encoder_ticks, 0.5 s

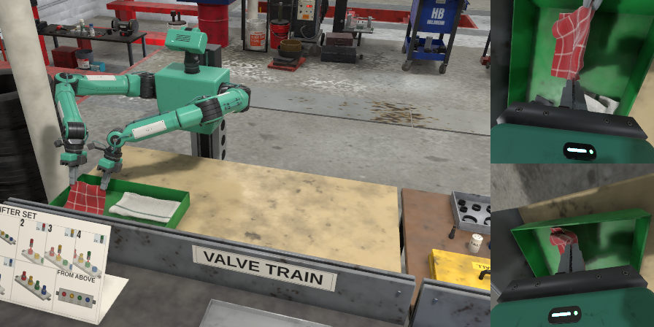R joints 107 39 -111 87 -92 64 137, 736 -241 109, 36 2 -93, -93 -3 -36, 2. L joints 106 3 -113 71 97 -55 -17, 727 -102 110, 38 -21 -90, -93 -11 -36, 3. Torso joints 541. Base. Camera 1923 874 1094, -82 -26 -52, -31 95 1
3260,2490,780,3038,999,2782,3611,2,3257,2079,763,2853,3147,1426,1850,3,541,0,0,2048

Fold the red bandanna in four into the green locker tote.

3227,2518,750,3113,983,2776,3657,0,3224,2086,743,2922,3139,1436,1906,0,541,0,0,2048
